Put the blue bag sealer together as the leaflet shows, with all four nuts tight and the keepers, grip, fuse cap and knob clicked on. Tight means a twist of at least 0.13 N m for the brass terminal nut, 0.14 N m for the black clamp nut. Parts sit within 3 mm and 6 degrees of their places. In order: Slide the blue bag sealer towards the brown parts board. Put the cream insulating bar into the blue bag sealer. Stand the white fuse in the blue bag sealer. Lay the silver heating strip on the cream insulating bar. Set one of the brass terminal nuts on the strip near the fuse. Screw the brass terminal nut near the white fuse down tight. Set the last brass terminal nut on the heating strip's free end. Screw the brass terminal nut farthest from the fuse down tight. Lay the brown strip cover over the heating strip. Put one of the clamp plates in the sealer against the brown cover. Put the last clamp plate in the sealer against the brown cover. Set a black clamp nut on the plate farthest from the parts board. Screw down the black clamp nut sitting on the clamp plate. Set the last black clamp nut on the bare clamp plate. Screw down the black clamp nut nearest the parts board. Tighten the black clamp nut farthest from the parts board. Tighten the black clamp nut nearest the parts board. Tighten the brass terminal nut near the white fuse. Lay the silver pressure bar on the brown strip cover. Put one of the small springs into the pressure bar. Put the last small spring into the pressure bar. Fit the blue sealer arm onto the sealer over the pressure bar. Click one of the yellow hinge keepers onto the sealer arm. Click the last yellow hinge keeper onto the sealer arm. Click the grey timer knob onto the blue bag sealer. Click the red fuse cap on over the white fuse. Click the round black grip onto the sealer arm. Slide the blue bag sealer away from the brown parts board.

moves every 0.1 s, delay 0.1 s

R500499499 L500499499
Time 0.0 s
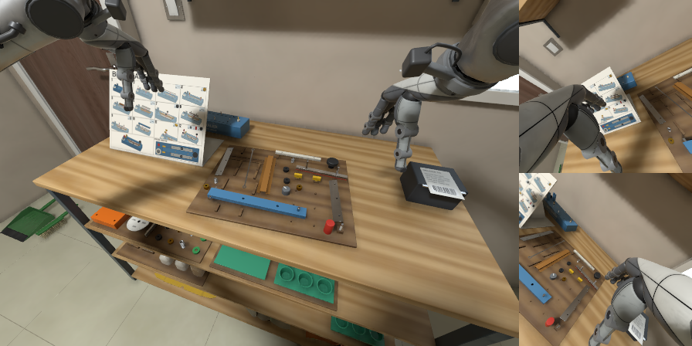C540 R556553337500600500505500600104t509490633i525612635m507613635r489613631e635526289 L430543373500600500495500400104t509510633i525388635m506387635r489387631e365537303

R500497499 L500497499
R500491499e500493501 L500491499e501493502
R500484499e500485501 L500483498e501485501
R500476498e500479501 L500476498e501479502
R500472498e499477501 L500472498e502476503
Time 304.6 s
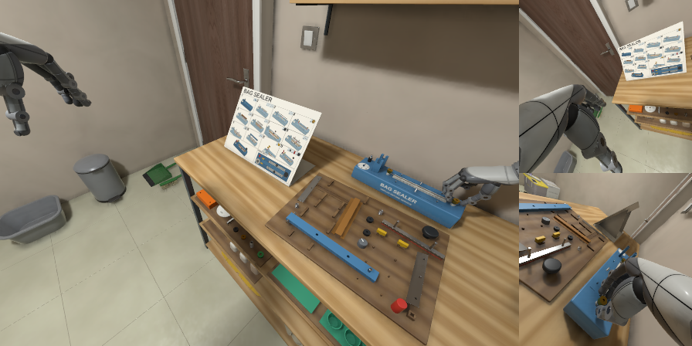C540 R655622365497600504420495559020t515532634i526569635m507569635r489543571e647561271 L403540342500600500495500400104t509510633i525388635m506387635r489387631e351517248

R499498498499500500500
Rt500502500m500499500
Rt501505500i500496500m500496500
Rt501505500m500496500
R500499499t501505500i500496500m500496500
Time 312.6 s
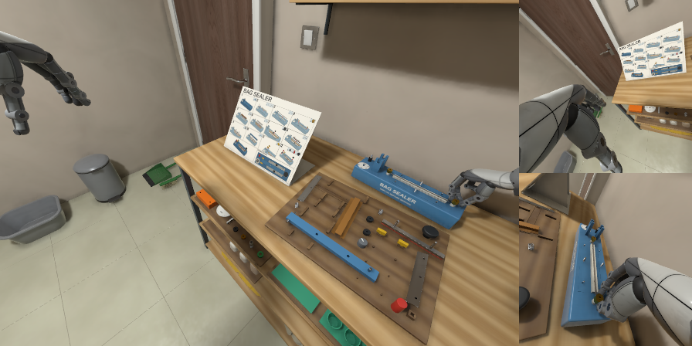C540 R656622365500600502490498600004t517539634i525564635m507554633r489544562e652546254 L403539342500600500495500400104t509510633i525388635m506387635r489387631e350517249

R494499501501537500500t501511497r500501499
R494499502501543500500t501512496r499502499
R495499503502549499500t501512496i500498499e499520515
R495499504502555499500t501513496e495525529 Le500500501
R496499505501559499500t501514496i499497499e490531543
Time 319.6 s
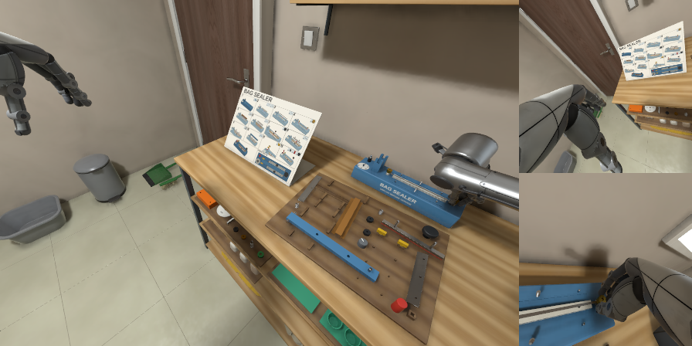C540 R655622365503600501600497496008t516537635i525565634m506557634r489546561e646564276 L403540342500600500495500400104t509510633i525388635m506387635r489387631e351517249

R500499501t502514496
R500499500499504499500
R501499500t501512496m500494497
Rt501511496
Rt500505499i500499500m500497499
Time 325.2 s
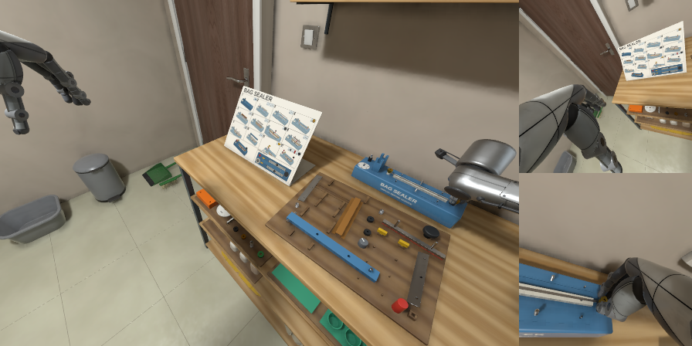C540 R654621365503600502597496524009t516538635i525562635m506563635r489547560e648562270 L403539342500600500495500400104t509510633i525388635m506387635r489387631e351517249

R500499499498535499500t501514496
R499500497498516499500t501513496m499493497
R499499497498504500500t500513496
Rt500512496m500492497
Rt500511497m500494498
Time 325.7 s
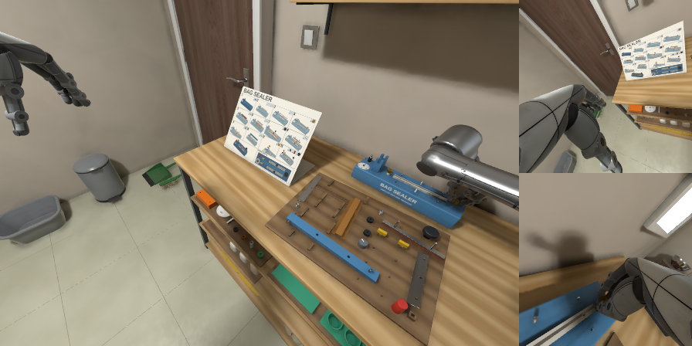C540 R654622365504600499596496473008t517539635i526563635m506564635r489547560e641569284 L403540342500600500495500400104t509510633i525388635m506387635r489387631e351517248

Rt500505498i500498499m500498499
R500500498500499500500t500499500i500500499m499500500
R500500498500497500500i500501500m500501500
R500499498500495500500m500501500
R500499499500484500500t500499500i500501501m500502500
R501499499500470500500t500498500i500502500m500503500
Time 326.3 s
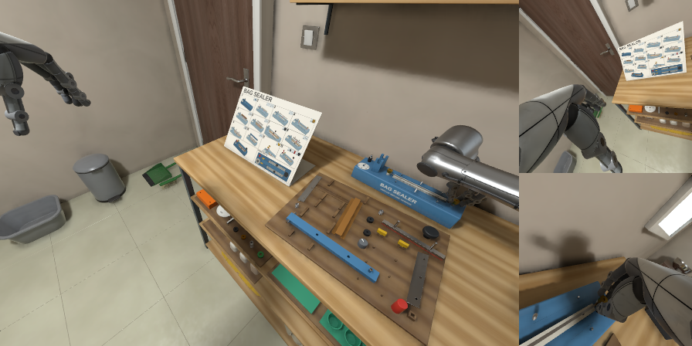C540 R654622365504600499598496480012t516537635i526564635m506565635r489547560e642568281 L403540342500600500495500400104t509510633i525388635m506387635r489387631e351517248

R501499498500456500500t499494500i500505500m500506500r500499502
R500499497500447500500t499495499i500504500m501504500r500498505e520475455
R500499497501442501500t500497499m501501500r500499506
R499499498501441501500t500500499r500499506
R500499498501440501500t500501500r500499505
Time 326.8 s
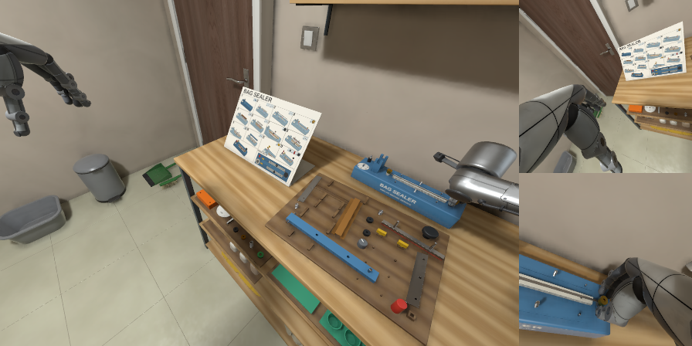C540 R654623365504600501579496561022t515531634i526569636m507570635r489545566e651556260 L403540342500600500495500400104t509510633i525388635m506387635r489387631e351517248

R500498499501441502500r500498504e504469475
R501497499502448502500
R502496499502458501500
R501497499501465501500r500500501
R500498499501466501500i499497499
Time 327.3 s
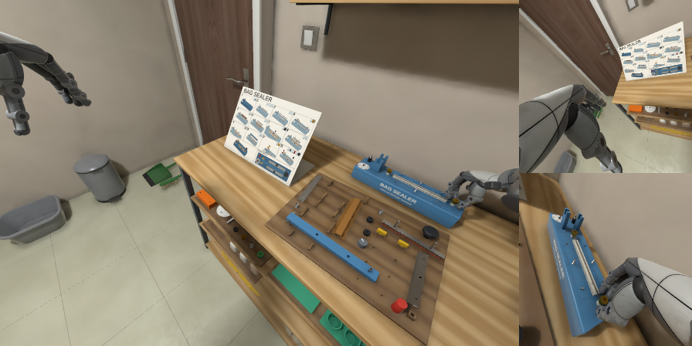C540 R655622365501600503501497600023t515532634i526573636m507569635r489543571e652545254 L403540342500600500495500400104t509510633i525388635m506387635r489387631e350517248

R498498499501465501500i500494498
R495497499500463501500e498530516
R495497498500462501500i501491498e496541523 Le498503504
R497498497499459501500
R498498499499459501500i500499500
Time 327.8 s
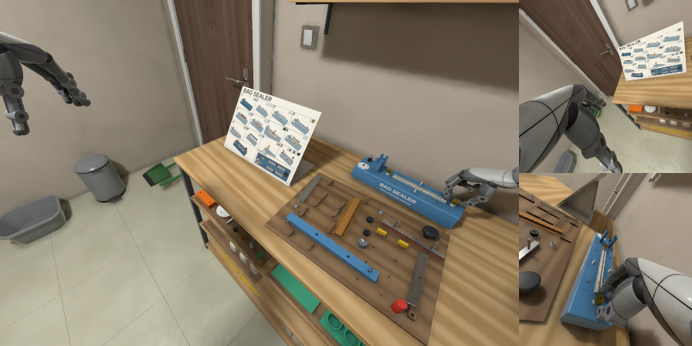C540 R654622365499600504447496585021t515532634i525568635m507569635r489543571e651555260 L403540342500600500495500400104t509510633i525388635m506387635r489387631e350517248

R498499500499472501500i500501500
Ri500502501
hold
R499498498500500500500
hold
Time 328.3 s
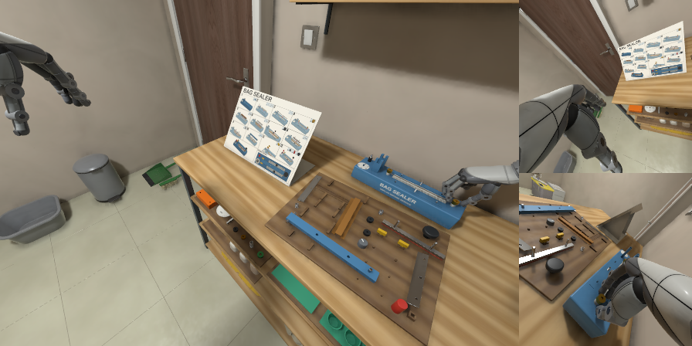C540 R654622365497600503419496558021t515532634i525569636m507569635r489543571e647562271 L403540342500600500495500400104t509510633i525388635m506387635r489387631e350517248

hold
hold
hold
Rt500503500i500496500m500497500
Rt501504500i500494500m500495500
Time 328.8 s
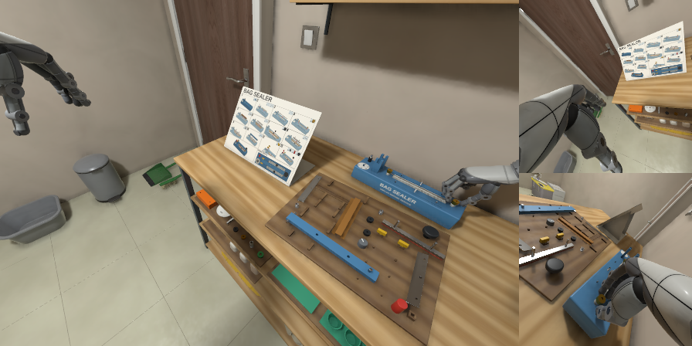C540 R654622365497600503419496558021t515532634i525569636m507569635r489543571e647562272 L403540342500600500495500400104t509510633i525388635m506387635r489387631e350517248

Rt501504500i500494500m500495500
Rt501504500i500498499m500495500
Rt501504500i500499499m500495500
Rt500499500m500495500
Rm500495500
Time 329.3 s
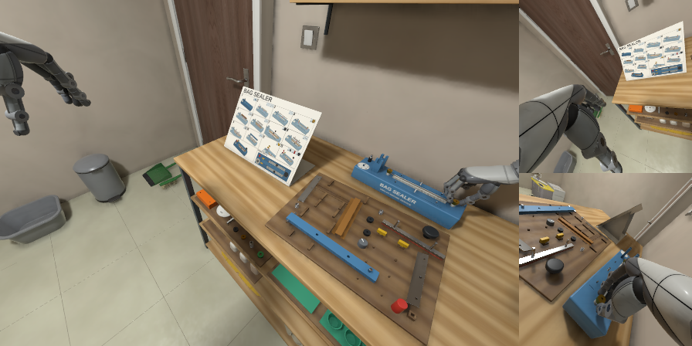C540 R654622365497600503419496558011t516536634i526565636m507562635r489543571e647562272 L403540342500600500495500400104t509510633i525388635m506387635r489387631e350517248

Rm500495500
Rt501506499i499497499m500499499r500500499
Rt501510498i499495499m500499498r500500497
R500498498500509500500t501508498i499496499
R499498498500525500500t500507498i499495499m500498499r500500497
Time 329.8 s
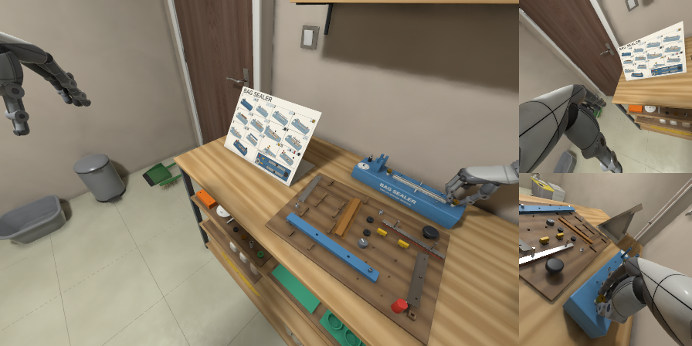C540 R654622365497600503419496559007t516537634i526565636m507557634r489543569e647562270 L403540342500600500495500400104t509510633i525388635m506387635r489387631e350517248

R499499498500536499500t500507498i499495498m500499500r500500497
R499498498500540499500t500508498i499494498r500500497e509471467 Le499502503
R499499499501540500500t500509497m499498499r500500497
R500499501502539500500t501511497i497494498r500501497
R499500500501537500500t501511496m500494497r500501497
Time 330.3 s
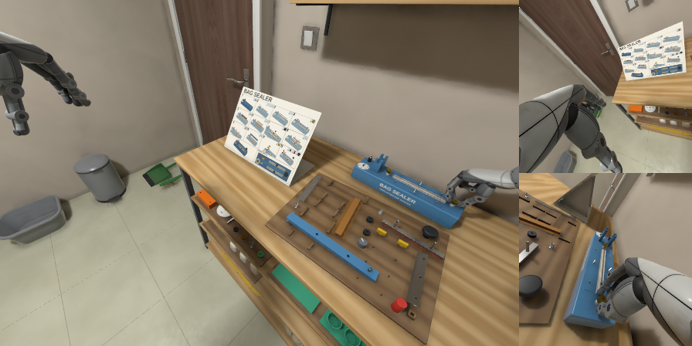C540 R655622365500600502464498593008t516537634i527564635m507559635r489543565e652552258 L403540342500600500495500400104t509510633i525388635m506387635r489387631e351517249

R498499500501535500500t501512496m500497498r500501497e501492491
R497499500501535500500t501512496r500501498
R496499501501542500500t501512496m500501500
R496499501501548499500t501512496r500502499
R497499502501554499500t501513496
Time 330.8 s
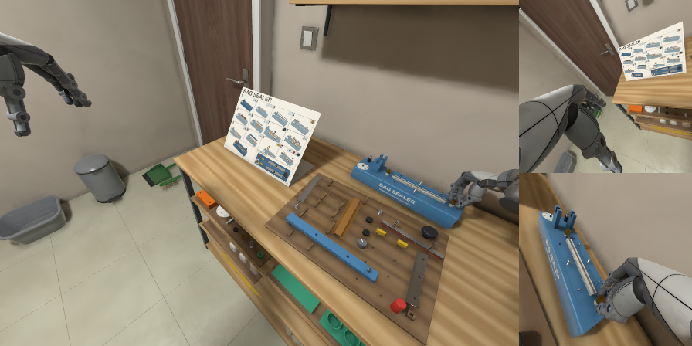C540 R654622365501600502539498592008t516536634i525564635m506556633r489545561e652552255 L403540342500600500495500400104t509510633i525388635m506387635r489387631e350517249

R498499503501558499500t501513496m500497499e492530537
R498499503500560499500t501513496i500497499
R499498504499560499500t501514496i500497499
R499499503498557499500
R499499502498550499500
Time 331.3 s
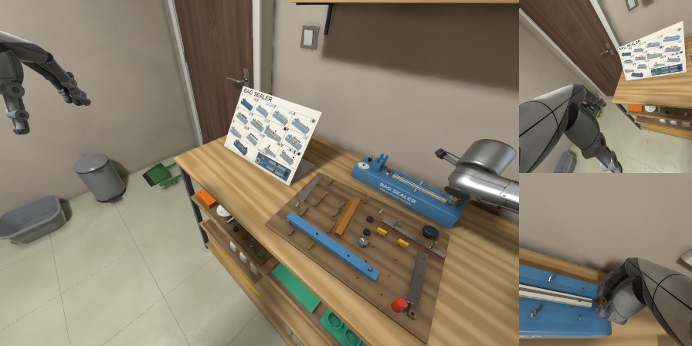C540 R654622365502600502597497523009t516534634i525561634m507559635r489547560e648563271 L403539342500600500495500400104t509510633i525388635m506387635r489387631e351518250

R499499501498534499500t502515496i500501500e480514537
R499499499498516499500t501512497i499499500
hold
Rt501511497m499489495
R499500499t501510497m499490495
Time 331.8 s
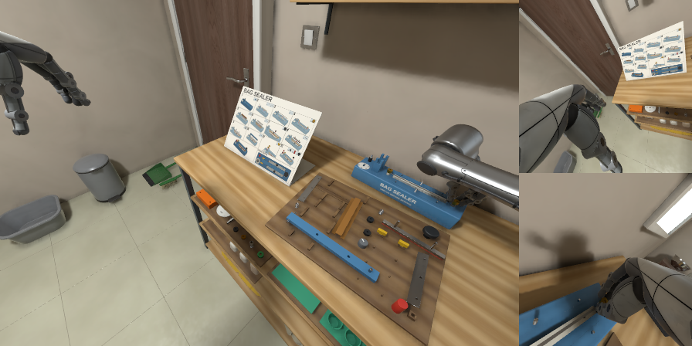C540 R654621365504600499596496474009t516536634i524560634m507563636r489547560e640569284 L403539342500600500495500400104t509510633i525388635m506387635r489387631e351517248

Rt500505499m500495498
Rt500499500i500501500m500500501
Rm500501500
R500500499500499500500t500499500i500501500
R500500499500488500500t500499500i500501500m500500499
R500499499500473500500t500498500i500502500m500501500
R500500498500463500500t499495500i500504500m500505500
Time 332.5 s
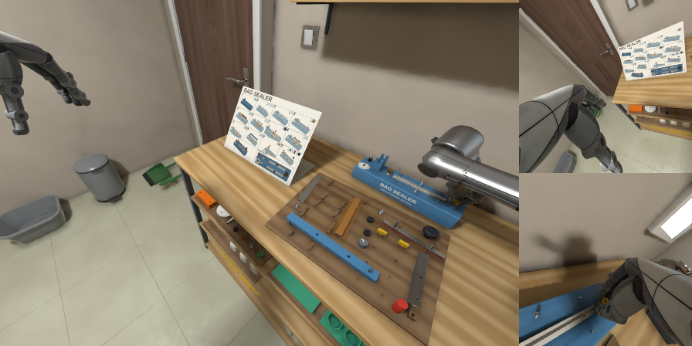C540 R654622365504600499599496485012t516535634i524561634m507565637r489547560e641569282 L403540342500600500495500400104t509510633i525388635m506387635r489387631e351517248

R500500497501459500500t499494500
R500499497501470500500t500498499r500499501e512485473
R500498498501486501500t500501500i501503501m500501499r500498505
R500499500501496501500t500502500i501503501r500497507
Rt500502500i501503501r500498507
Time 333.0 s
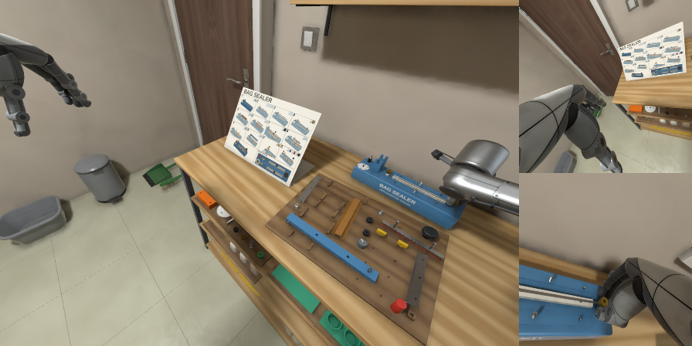C540 R654623365504600501595496532021t515531634i525567635m507570636r489544565e648563269 L403540342500600500495500400104t509510633i525388635m506387635r489387631e350517249

Ri500501500m499498499r500499506
Rt501504500i500496500m499495500
Rt501505500m500495500
Rt500499500i500495500m500495500
Rt500499500i500495500m500495500
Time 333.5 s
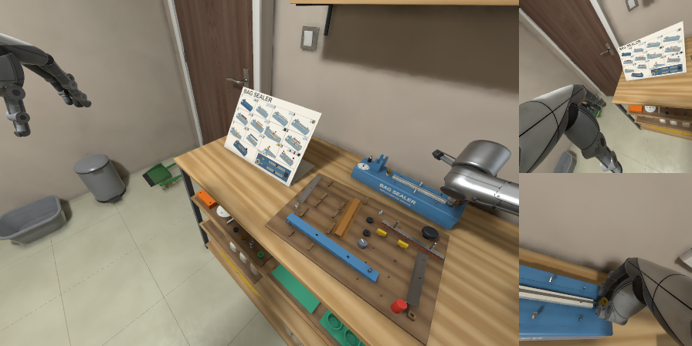C540 R654623365504600501595496532015t516533635i525564635m507565635r489543571e648563269 L403540342500600500495500400104t509510633i525388635m506387635r489387631e350517248

R500499499i500495500m500495500
Ri500495500m500495500
Ri500495500m500500499
Rt501504499i500499499m500498498
Rt501514497i499496498m500493497r500500498
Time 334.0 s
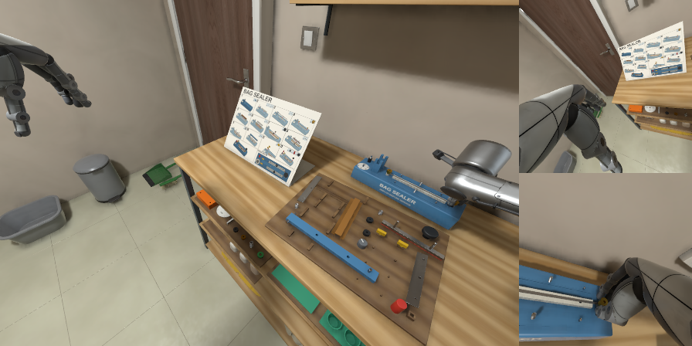C540 R654623365504600501595496532012t515532635i526558636m507561636r489543571e648563269 L403540342500600500495500400104t509510633i525388635m506387635r489387631e350517248

Rt502521493i498492496m499489495r500500497
Rt502522493i498491496m499489495r500500497
Rt502522493i497490496m499488495r500500497
R499499499500505500500t502521493r500500497
R499499498500512500500t502521493r500500497
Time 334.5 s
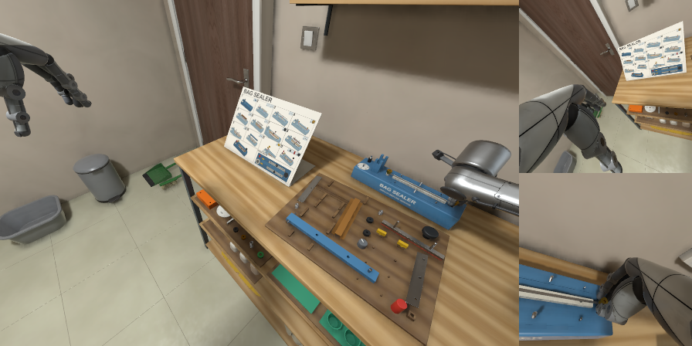C540 R654623365504600501595496530007t516535634i525557635m506560636r489543566e648563269 L403540342500600500495500400104t509510633i525388635m506387635r489387631e350517248

R499499498500518500500t502522492m499488494r500501497
R498499498500521500500t502525491i498488495m499486493r500501497
R499499498499522500500t502528489i497487494m499485492r500501497
R499499499499523500500t502529488i497486494m500483491
R499499498499523500500t502529488r500501498e488508524
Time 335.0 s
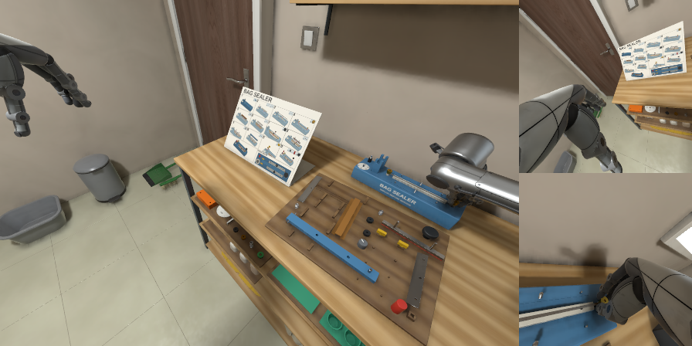C540 R654623365504600500600496499006t516536634i525556635m505561636r489545562e645567276 L403540342500600500495500400104t509510633i525388635m506387635r489387631e350517248

R499499498500523500500t502529488m498480489e488504524
R499499499500523500500t502529488i496489495r499502499e488498524
R499499498499523500500t502529488i496491496m494478488e488491525
R498499498499521500500t502529489e489488523
R499499498500519500500t502528488e490491520
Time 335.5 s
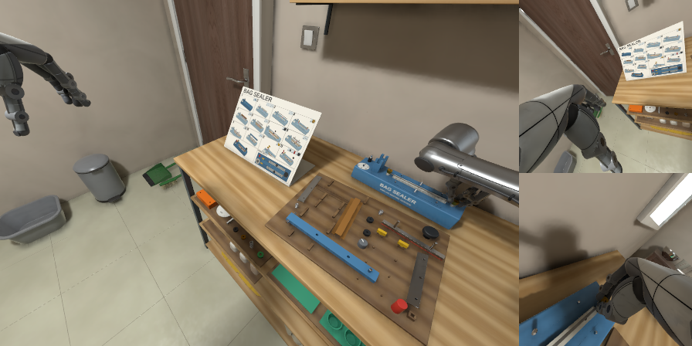C540 R654622364503600498591496459005t516537634i526554634m509563637r488547560e639567286 L403540342500600500495500400104t509510633i525388635m506387635r489387631e350517248

R499499498500514500500t502528488m496477487
Rt502528488
Rt502528488i494485493m497480489
R500499500501501499500t502528488
Rt503529488
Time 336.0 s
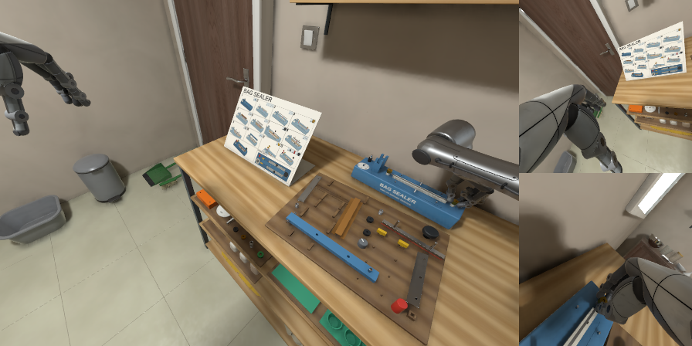C540 R654622364503600497584496446007t516536634i525559636m509560636r488547560e637565291 L403540342500600500495500400104t509510633i525388635m506387635r489387631e350517248

Rt502526490i497485494m497483491
R499500500500500500500t501513496i499493497m498492496e499496502
Rt500501500i500501500m499500500e499492503
R499499501500499500500t500500499
R499499501500498500500t500499500i499500500m500500499e499494501
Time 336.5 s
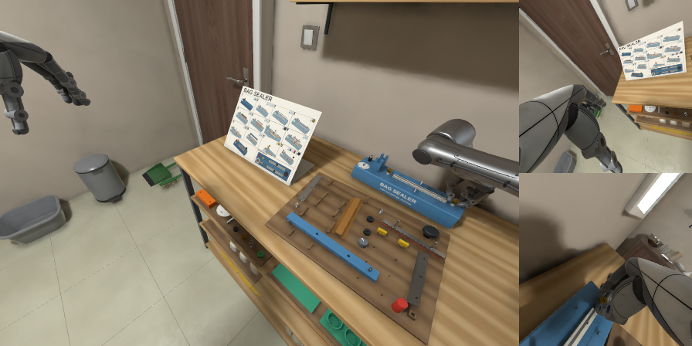C540 R654622364503600497584496446011t516535634i526561636m509563637r488547560e637562292 L403539342500600500495500400104t509510633i525388635m506387635r489387631e351517249

R500500500500488500500t500499500i499500500m500500499e504494495
R500500500501476500500t500498500i499501499m500501499
R500500499501463500500t499494500i500506499m500504499r500499502
R499500498500455500500t499492500i500511499m499507498r500498505
R499499498500455500500i501507500m498506499r500499506
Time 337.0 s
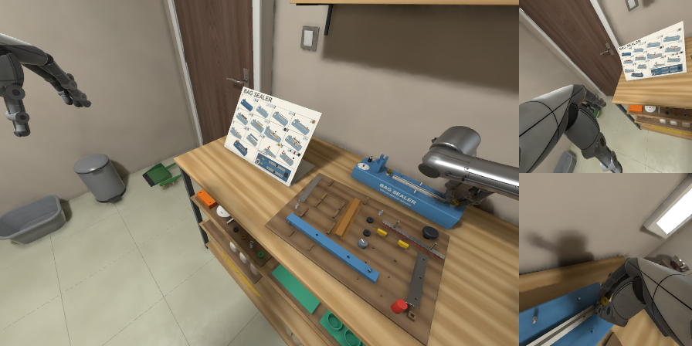C540 R654623365504600499598496482018t516532634i525565635m509566635r488546561e641559285 L403540342500600500495500400104t509510633i525388635m506387635r489387631e351517248

R500499498501459501500t500499500i500502500m498502500r501499506
R500499498501472501500t500503500i500499500r501499505
R500499498501487500500t501505500i500499500r500498504
Rm500499500r500499503
hold
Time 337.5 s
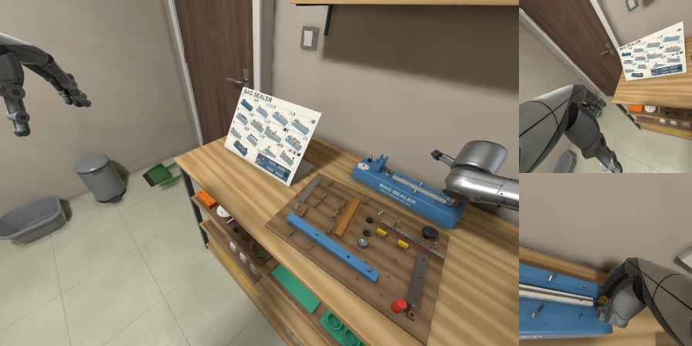C540 R653623364505600501595495532022t515532634i525569635m507570635r489543571e648554270 L403540342500600500495500400104t509510633i525388635m506387635r489387631e350517249

R500498499t500499500
Rt500501500i500496500m500497500
Rt500503500m500496500
Rt500503501i500495500m500496500
Rt500503501i500495500m500496500
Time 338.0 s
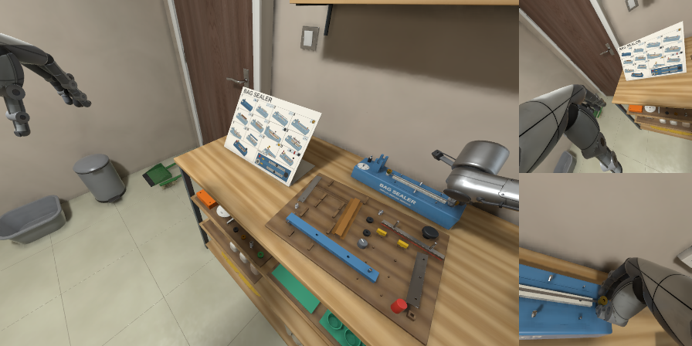C540 R654622364504600501595496531016t516534634i525566635m507566635r489544571e648554270 L403540342500600500495500400104t509510633i525388635m506387635r489387631e350517248

Rt501504500i500495500m500496500
Rt501503500i500495500m500495500
Ri500499500m500499500
Rt502517495i498493497m499494497r500500498
Rt503530488i497487494m499488493r500500497
Rt505537482i497483492m499484491r500500497
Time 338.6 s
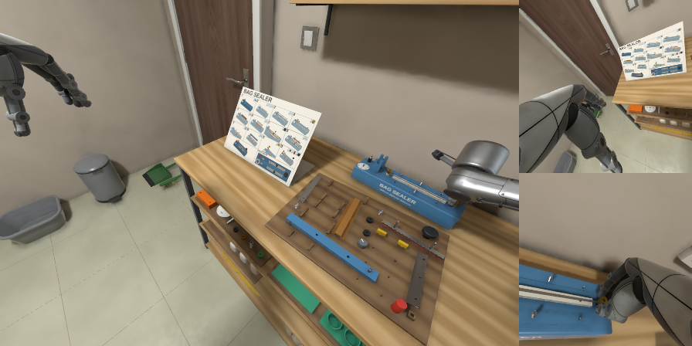C540 R653623364504600501595496531008t516537635i525561635m507562635r489544570e648554270 L403540342500600500495500400104t509510633i525388635m506387635r489387631e350517248

R500499499500504500500t504535483m499485492r500500497
R501499500500511500500t504535483i496483492m499485492r500500497
R501498501500517500500t504534484i495483493r500500497
R501498501500520500500t504535483r500501497
R501499501500522500500t504535483i495484493r500501497
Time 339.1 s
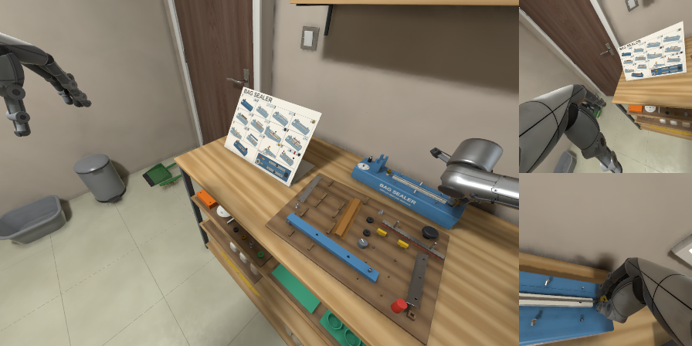C540 R654623364504600500599496515006t516538634i527558635m508561634r489544565e646556275 L403540342500600500495500400104t509510633i525388635m506387635r489387631e351517249

R501499501500523500500t504536483r500501497
R501499501500524500500t504536483i494486493r500501497
R501499501500524499500t505536483
R501499500500524499500t505536483m497484492r500501499e488506522
R501499500500523500500t505536483i497484493r500501499 Le500503503
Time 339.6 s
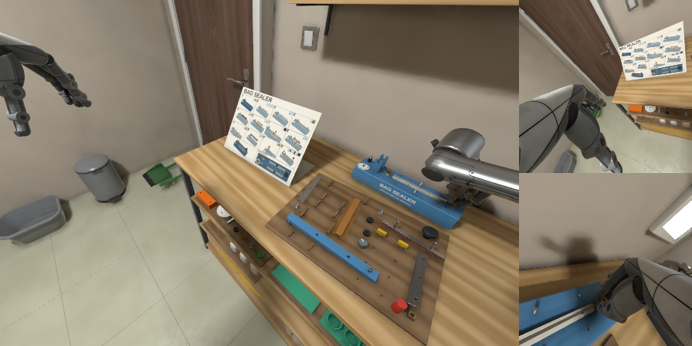C540 R654623364503600499598496479007t516537634i525559635m509562634r489545561e642560283 L403540342500600500495500400104t509510633i525388635m506387635r489387631e351517249

R500499500499522500500t505536483
R501499500499520500500t504535483e487499521
R500499498500514499500t504532486i497488495
Rt504535484i496486494m498481490
R501499499500503499500t504535483
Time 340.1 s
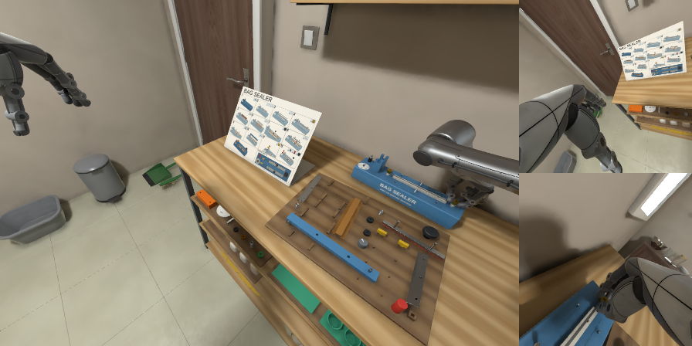C540 R654622364502600497585496448007t516538634i527558635m508563635r489546560e637560291 L403540342500600500495500400104t509510633i525388635m506387635r489387631e351517248

Rt505537483i495484493m498480490
Rt505537483i494483493m500482491
Rt505536483
Rt504532486i496487494m494483491r500500502
R500500500t501516495i500495497m495493496r500499506
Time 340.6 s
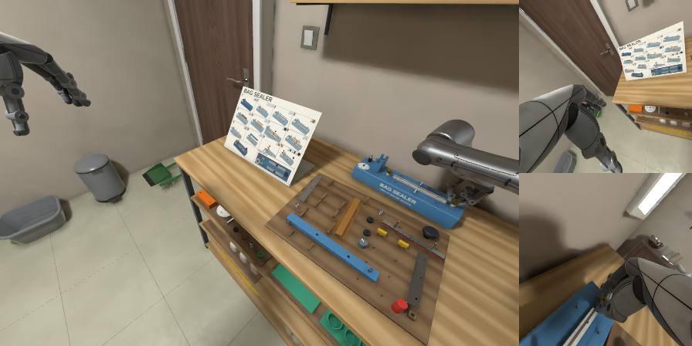C540 R654622364503600497584496446009t516537635i524561636m511563636r489546560e637560292 L403540342500600500495500400104t509510633i525388635m506387635r489387631e351517248

R500500500501500500500t500500499i501506499m497503499r500497508
R501500500501499500500t499495500i500509500m500507500r500499506
R501500499501489500500t499494500m500506500r500499505
R501500499500476500500t499495500m499504500r500499504
R500500498500464500500i500500499m499501500e516487474
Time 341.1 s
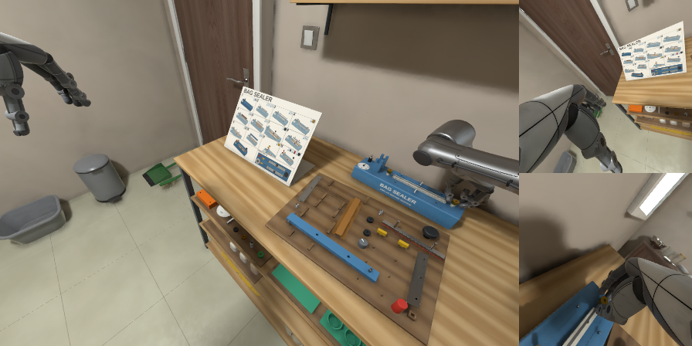C540 R654622365503600498589496456020t516533634i526570636m507569635r489544570e639559288 L403540342500600500495500400104t509510633i525388635m506387635r489387631e351517248

R499500498500456500500i500499500r500500501 Le499502504
R499500497501454500500m500499500
R500500497501458500500t500501500
R499498498501471500500
hold
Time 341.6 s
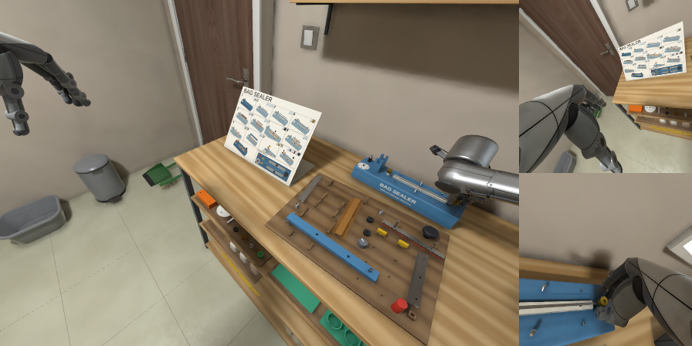C540 R654622365505600500598496521022t515531634i526569636m507569635r489543572e647553274 L403540342500600500495500400104t509510633i525388635m506387635r489387631e350517248

hold
R500499500500500501500
hold
hold
Ri500498500
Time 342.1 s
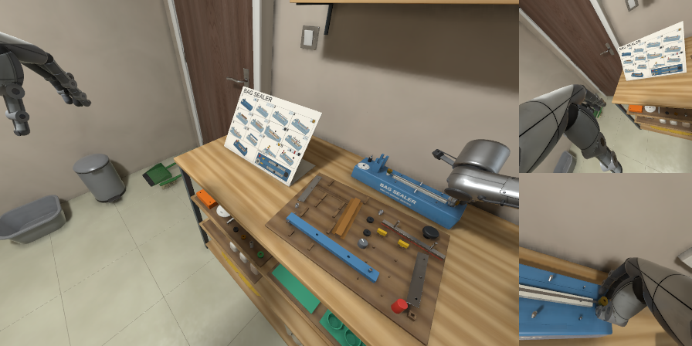C540 R654622364504600500595496532021t515532634i526569636m507569635r489543572e648552270 L403540342500600500495500400104t509510633i525388635m506387635r489387631e350517248

Rt501504500i500495500m500496500
Ri500494499m500495500
Rt501504500i500493499m500495500
Rt500499500i500494500m500495500
Ri500498500m500495500
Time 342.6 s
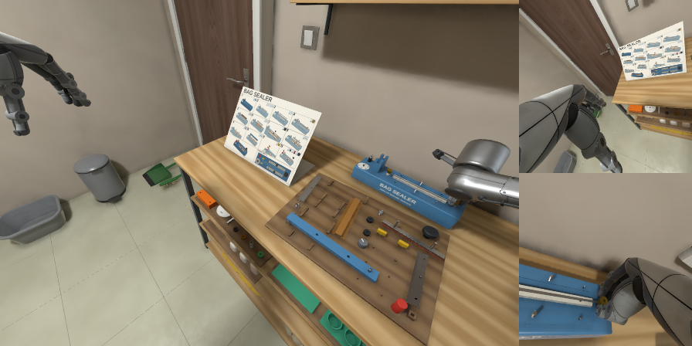C540 R654622364504600500595496532013t516534635i526562635m507564635r489543572e648551271 L403540342500600500495500400104t509510633i525388635m506387635r489387631e351517249

Ri499501500m500495500
Rt501512497i499495498m500497498r500500499
Rt503524493i498488496m499491495r500500497
Rt502523493r500500497
Rt502525491i497488495m500489494r500500497
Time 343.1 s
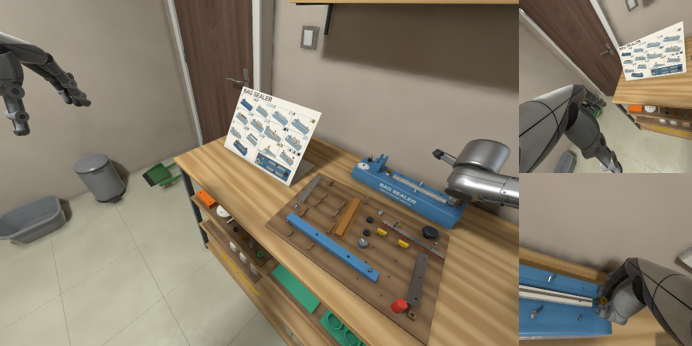C540 R654622364504600500595496532009t516535634i526560635m506561635r489544570e648551271 L403540342500600500495500400104t509510633i525388635m506387635r489387631e350517249

R500499499500505500500t502524491r500500497
R500499499500511500500t502524490r500500497
R500499499500517500500t502526489i497488495m498487493r500500497
R500499499500521500500t502527489m498486492r500501497e492506520
R500499499500523499500t502526489m499485492r500501497
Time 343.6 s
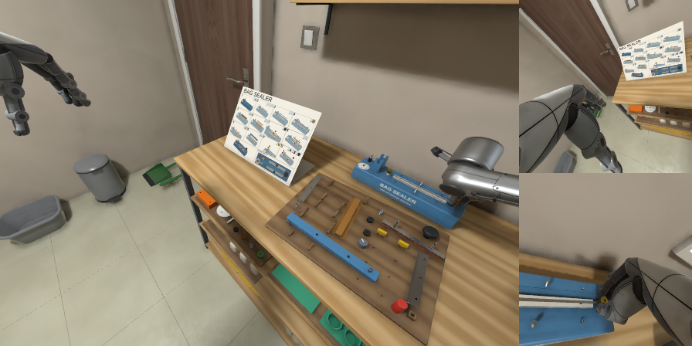C540 R654622364503600500599497514007t516537633i526558635m506562635r489544565e646554276 L403540342500600500495500400104t509510633i525388635m506387635r489387631e350517248

R500499499500523499500t502526490i496488495r500501497
R500498499500522500500t503529488i496487494m499485492
R501499500500522500500t503532485i496485493m498483491r500501498
R500499500500523500500t503530487i496486494m498485492
R500498500500523500500t503533485i495486494m497484491r500502499
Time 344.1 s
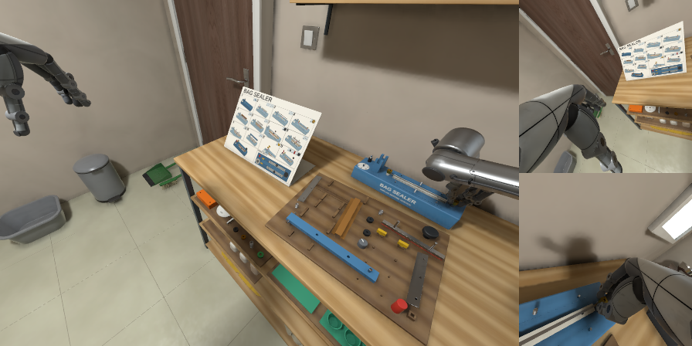C540 R654622364503600499597496478006t516537634i527557634m508561635r489545561e642557283 L403540342500600500495500400104t509510633i525388635m506387635r489387631e350517248

R501499500499521500500t503533485m497483491
R500499498499519499500t503532485e488505520
R500499498500514499500t504535484i497483492m500481490
Rt504536484m496480490
Rt504536484
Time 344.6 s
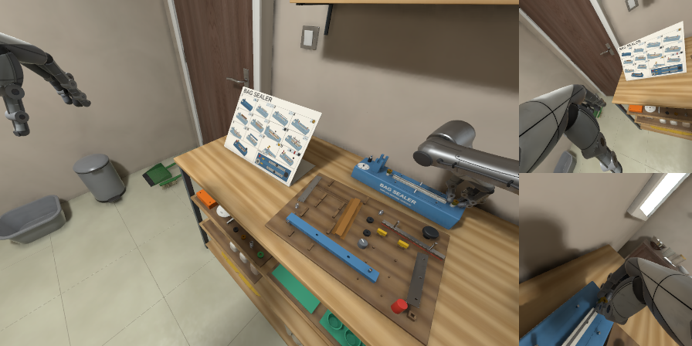C540 R654622364502600497584496446005t516537634i527558635m505559634r489547560e637560292 L403540342500600500495500400104t509510633i525388635m506387635r489387631e351517248

Rt504536484m500484492
Rt504536483i492481492m496484492
Rt504531487i493482493m499492496
Rt501511496i498491497m502505503
R502500495500499500500t499493502i502502500m503512507
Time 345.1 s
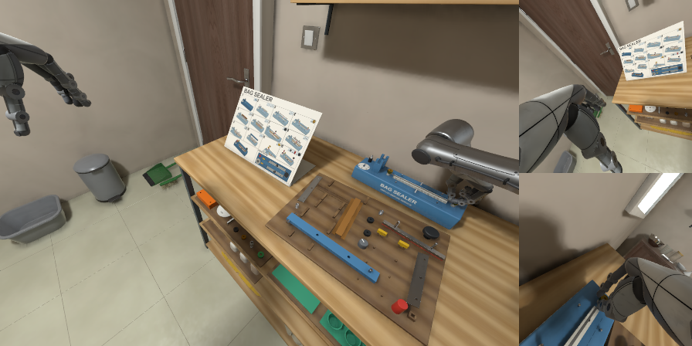C541 R653622365503600498584496445000t518543632i526559636m505544627r489547560e636560292 L403540342500600500495500400104t509510633i525388635m506387635r489387631e351517248

R502501494500498500500i502504500
R502501495500496500500t499494501m502513506
R503501497500486500500t499495500i501501500m503513506
R503501497500473500500t499494500i500502500m503516507
R503501496500462500500t499491501i500507500m503520508r500499502
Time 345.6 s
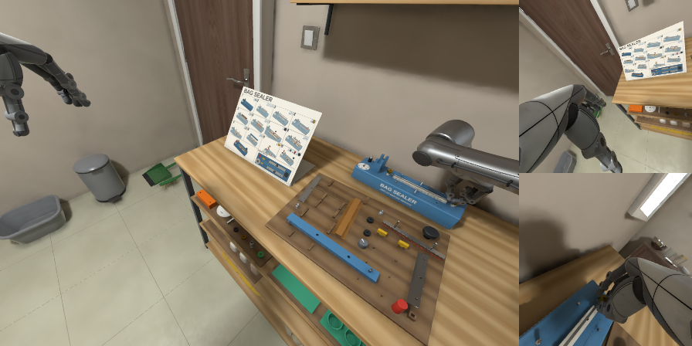C540 R653622365503600498590496458000t517539633i529562636m506545626r489547560e640559287 L403540342500600500495500400104t509510633i525388635m506387635r489387631e351517248

R504500496500455500500i499508500m504531510r500497506e520484463
R504500496500451500500t499496501i498505500m502535512r500497507e520479458
R506500496501450500500t500500501i497502500m502537512r500498507
R505501498501449501500t500501500i498498499m500537510r500499505
R505501499501449501500t500501500i497495499m499539510
